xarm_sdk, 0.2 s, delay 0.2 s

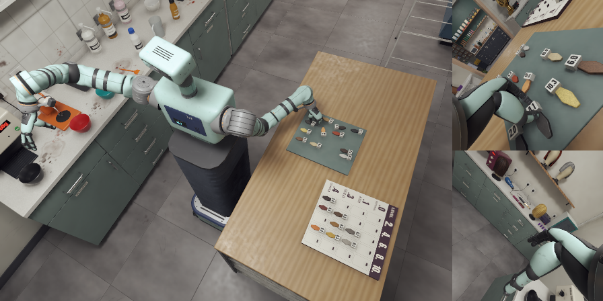R 440 -347 1428, 0 0 -100, 100 0 0, 81, tips 13 -10 103, 18 89 104, 3 90 105. L -389 445 909, -1 -5 -100, -13 -99 5, 6, tips 13 -25 104, 13 -52 105, 6 -36 62. Base. Camera 553 593 2213, -39 -33 -86, -48 87 -12
right.set_servo_cartesian([439.7, -346.6, 1428.4, 180.0, -0.2, 90.0])
right.set_gripper_position(850)
right.move_thumb(12.6, -10.3, 103.3)
right.move_index(17.8, 89.0, 104.3)
right.move_middle(3.4, 89.6, 105.3)
left.set_servo_cartesian([-389.3, 445.3, 908.6, 177.0, 0.0, -7.3])
left.set_gripper_position(67)
left.move_thumb(12.8, -25.2, 104.4)
left.move_index(12.9, -52.0, 105.2)
left.move_middle(5.6, -36.3, 61.6)
base.move(0.0, 0.0, 0.0)

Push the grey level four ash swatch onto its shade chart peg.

right.set_servo_cartesian([439.1, -345.8, 1428.8, 179.9, -0.1, 90.0])
left.set_servo_cartesian([-380.4, 453.9, 936.0, 177.0, 0.0, -7.3])
left.set_gripper_position(0)
left.move_thumb(13.9, -37.7, 101.1)
left.move_index(14.8, -42.0, 101.6)
left.move_middle(5.6, -36.4, 57.4)
